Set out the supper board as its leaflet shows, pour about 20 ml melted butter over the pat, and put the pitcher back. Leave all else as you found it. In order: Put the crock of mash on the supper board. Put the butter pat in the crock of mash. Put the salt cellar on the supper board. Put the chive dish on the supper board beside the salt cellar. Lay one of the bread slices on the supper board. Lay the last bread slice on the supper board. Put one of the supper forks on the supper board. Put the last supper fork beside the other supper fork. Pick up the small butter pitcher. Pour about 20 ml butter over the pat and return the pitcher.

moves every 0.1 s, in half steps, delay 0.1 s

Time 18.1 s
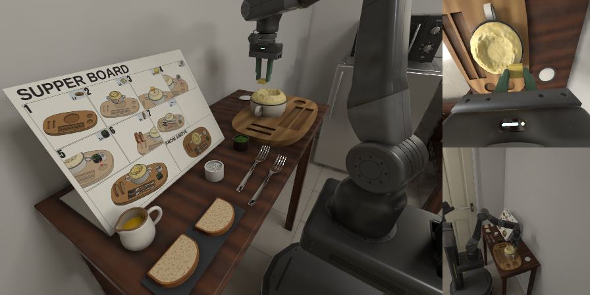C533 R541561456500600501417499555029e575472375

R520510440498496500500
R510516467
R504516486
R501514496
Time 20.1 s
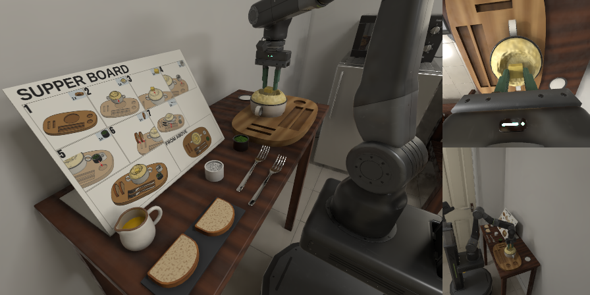C533 R544566448500600500416500554029e578471370

R502510498
R500512498
R500514498500500498500
R500514500
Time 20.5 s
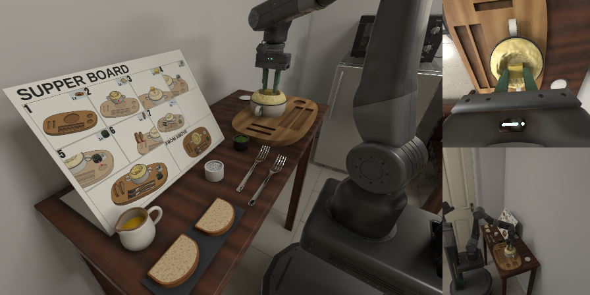C533 R544568448500600500416500554029e577471371

R500512500
R500510498
hold
R500500498500500500514
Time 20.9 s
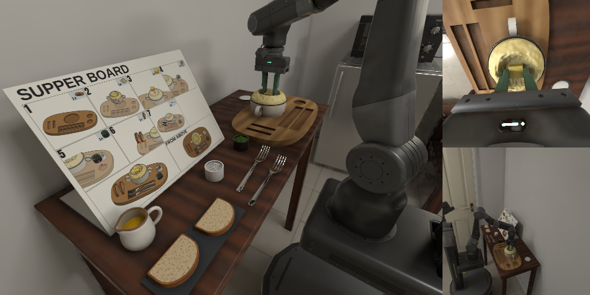C533 R544571448501600500416501554029e576471372

R500500498500500500505
hold
hold
hold
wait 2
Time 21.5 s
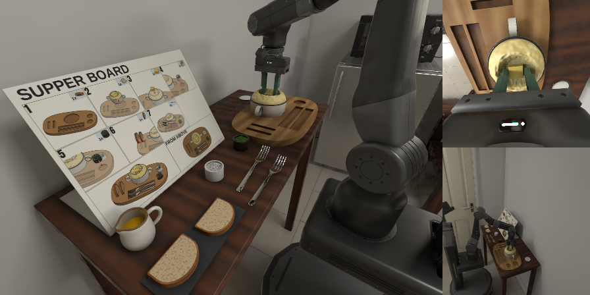C533 R544571448501600500416501554034e576471372

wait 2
R500496500
R500490500
R501480496502498500500
R496470487502492500500
R489466474502484502500
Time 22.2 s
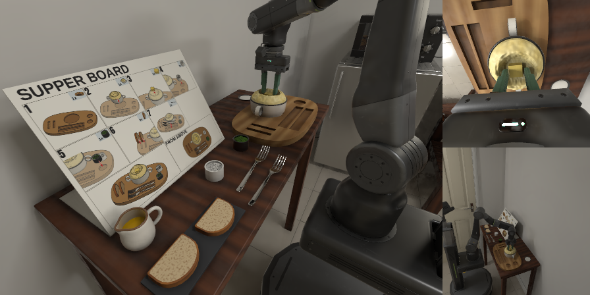C533 R544569448501600500416500554034e577471371

R476474453504468502500
R462486431506452503507
R451498411507438505500
R444508400509430507515
